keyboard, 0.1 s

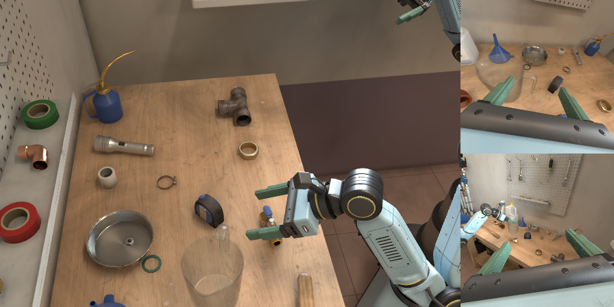R 370 554 1013, -82 7 -57, -56 -35 75, 110. L 46 729 516, -85 50 16, 21 4 98, 90. Camera 913, -1 73 68, 100 1 0

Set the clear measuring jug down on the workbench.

esc
